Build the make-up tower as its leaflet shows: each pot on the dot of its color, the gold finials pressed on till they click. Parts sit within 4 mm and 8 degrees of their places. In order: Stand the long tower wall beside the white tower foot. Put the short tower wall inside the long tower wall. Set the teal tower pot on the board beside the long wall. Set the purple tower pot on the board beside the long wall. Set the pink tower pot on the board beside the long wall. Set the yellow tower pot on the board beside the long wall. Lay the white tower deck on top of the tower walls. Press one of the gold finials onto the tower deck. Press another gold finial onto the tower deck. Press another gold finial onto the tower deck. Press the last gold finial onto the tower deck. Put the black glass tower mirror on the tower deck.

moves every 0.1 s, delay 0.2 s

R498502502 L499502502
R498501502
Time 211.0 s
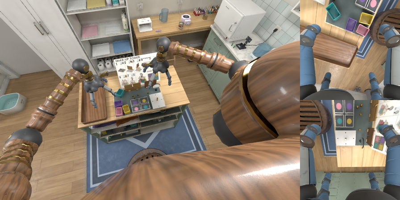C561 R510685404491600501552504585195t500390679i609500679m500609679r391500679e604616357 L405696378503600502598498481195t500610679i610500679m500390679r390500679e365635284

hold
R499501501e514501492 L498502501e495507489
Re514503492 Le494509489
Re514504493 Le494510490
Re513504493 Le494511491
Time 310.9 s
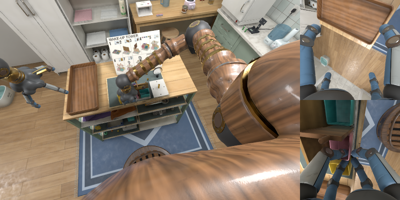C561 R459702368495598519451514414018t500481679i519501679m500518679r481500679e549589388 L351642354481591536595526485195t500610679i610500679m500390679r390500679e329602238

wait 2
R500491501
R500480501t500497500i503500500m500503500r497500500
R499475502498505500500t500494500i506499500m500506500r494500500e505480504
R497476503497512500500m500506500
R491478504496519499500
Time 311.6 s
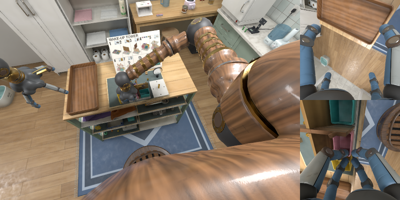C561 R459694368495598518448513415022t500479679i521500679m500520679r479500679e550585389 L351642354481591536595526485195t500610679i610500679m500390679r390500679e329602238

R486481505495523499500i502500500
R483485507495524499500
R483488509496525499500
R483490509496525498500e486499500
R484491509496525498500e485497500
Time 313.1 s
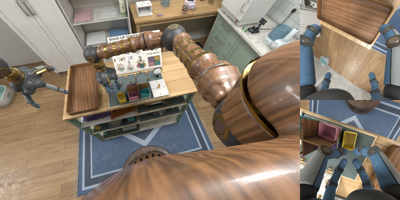C561 R435684379519598494408520533029t500475679i525500679m500524679r476500679e522593384 L351642354481591536595526485195t500610679i610500679m500390679r390500679e330601238

R499513502501504500500
R499506502
hold
hold
R500512501
R500523502500499500500
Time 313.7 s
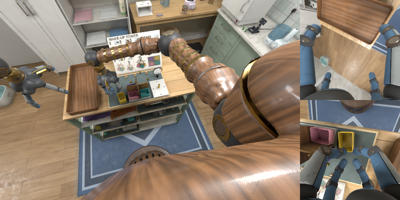C561 R435689379520598492411521541029t500475679i525500679m500524679r476500679e520597382 L351642354481591536595526485195t500610679i610500679m500390679r390500679e330601238

R500529502e503507498
R499528502t500503500i497500500m500497500r503500500e503506498
R500524501t500505500i495500500m500495500r505500500e505506499
R500518502t500505500m500495500r505500500e506503501
R499510502t500505500i495500500m500495500r506500500
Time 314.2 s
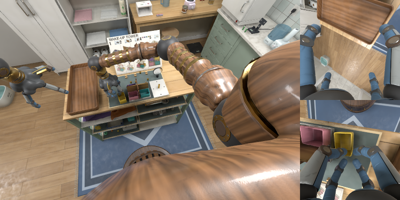C561 R435701379520598492411521540027t500477679i524500679m500524679r477500679e518603379 L351642354481591536595526485195t500610679i610500679m500390679r390500679e330602238

Rt500505500i495500500m500495500r506500500
Rt500505500i495500500m500495500r506500500
Rt500505500i495500500m500494500r506500500
Rt500505500i494500500m500494500r507500499
Rt500501500i499500500m500494500r502500499
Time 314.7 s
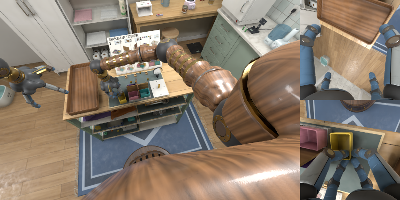C561 R435704379520598493411521540012t500484679i517500679m500516679r484500680e517604379 L351642354481591536595526485195t500610679i610500679m500390679r390500679e330602238

Rm500494499
Rt500502499i497500498m500497499r504500498
Rt500507497i490500496m500494496r510500496
Rt500511495i485500493m500489493r515500493
Rt500513493i483500491m500485490r518500490
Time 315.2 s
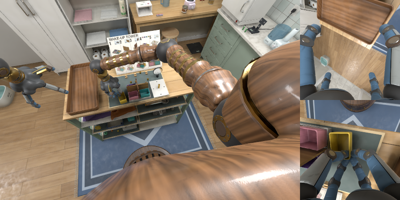C561 R435704379520598493411521540006t500485680i515500680m500511680r486500680e517604379 L351642354481591536595526485195t500610679i610500679m500390679r390500679e330602238

Ri484499491r517499490
hold
hold
R499491503499502500500
R499478504499505501500
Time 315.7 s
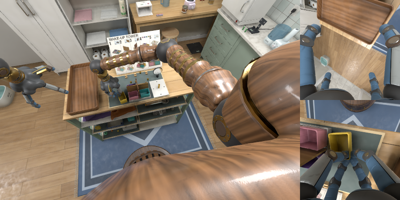C561 R435704379520598493411521540003t500487679i513500679m500510679r488501680e517604379 L351642354481591536595526485195t500610679i610500679m500390679r390500679e330602238

R499466510500509501500
R500460517500514501500e519475513
R501457524499517502500e522473514
R505460528499519502500
R511464531499521501500
